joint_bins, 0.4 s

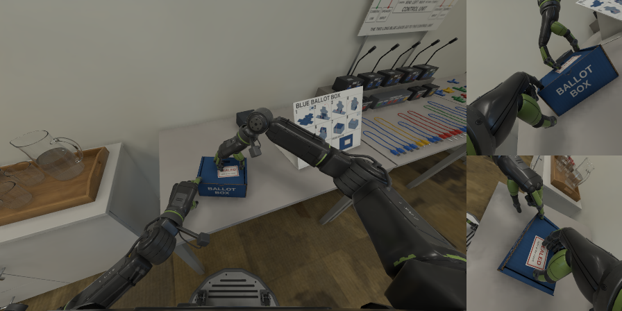R joints 68 21 -66 87 82 -76 -29, 479 8 112, 1 -9 -100, 5 99 -9, 58, tips 15 10 124, 20 84 126, 4 82 125, -12 84 122, -27 86 109. L joints -8 36 -35 138 -29 -53 52, 398 128 74, 60 -9 -79, -78 15 -61, 48, tips 15 -4 125, 15 -91 126, 6 -43 74, -10 -40 66, -22 -39 60. Torso joints 361. Base. Head 0 46. Camera 99 0 571, 70 0 -72, 0 -100 0

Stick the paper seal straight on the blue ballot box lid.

127 126 126 139 123 129 141 167 128 128 128 128 128 128 129 128 128 128 128 128 128 128 128 128 128 128 128 128 128 128 88 128 128 128 128 128 127 128 128 128 128 128 128 128 128 128 128 128 128 128 128 128
